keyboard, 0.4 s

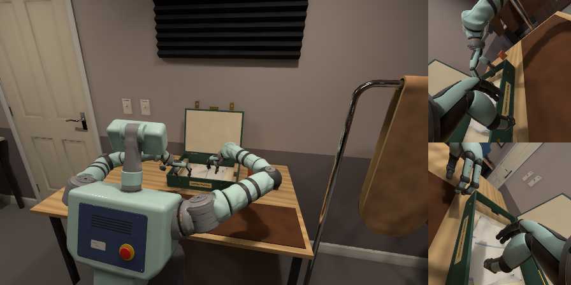R -2 573 1030, -10 99 12, -69 -15 70, 44, tips 13 11 104, 18 68 106, 4 68 105. L -153 572 948, 13 99 7, -90 15 -40, 44, tips 12 -11 104, 18 -67 106, 3 -68 105. Base. Camera 703, 0 37 93, 100 -1 0

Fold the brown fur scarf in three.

R> a35 f8 s43 k2 q14 l3 L> d10 f8 s92 k1 e14 j3 x1
